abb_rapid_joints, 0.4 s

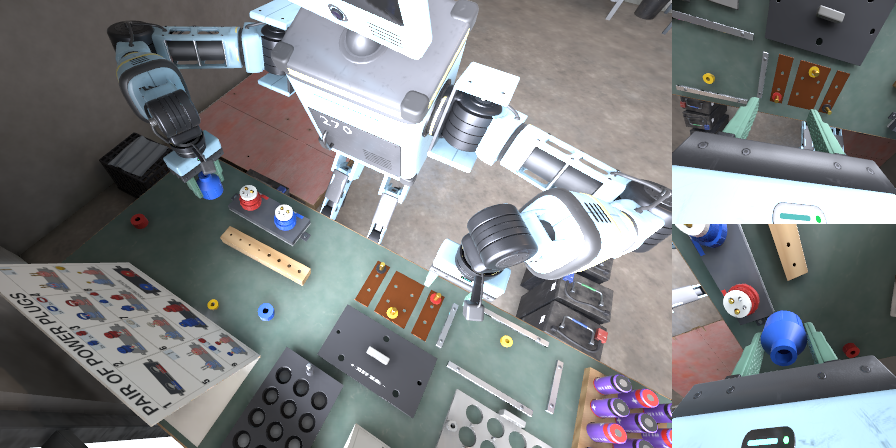R joints 121 55 -87 124 97 -94 -15, 410 -233 141, 0 0 -100, 99 -11 0, 55. L joints 124 78 -84 126 -79 100 -130, 377 360 175, 0 -1 -100, 1 -100 1, 68. Torso joints 419. Base. Camera 686 270 754, -47 -25 -85, -51 86 3
T_ROB_R: MoveAbsJ [120.6,55.3,-87.3,124.0,96.6,-94.1,-14.6], vmax, fine, tool0;
T_ROB_R: g_MoveTo 55.3;
T_ROB_L: MoveAbsJ [124.3,77.6,-84.3,125.6,-79.2,100.3,-130.5], vmax, fine, tool0;
T_ROB_L: g_MoveTo 67.9;
Set_torso [419.3];
Set_base [0.0,0.0,0.0];

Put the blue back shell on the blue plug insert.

T_ROB_R: MoveAbsJ [120.4,44.0,-84.6,127.6,98.5,-94.8,-45.3], vmax, fine, tool0;
T_ROB_R: g_MoveTo 45.9;
T_ROB_L: MoveAbsJ [124.1,77.7,-84.4,125.7,-79.3,100.1,-130.5], vmax, fine, tool0;
Set_torso [420.2];
Set_base [-0.2,0.0,0.0];
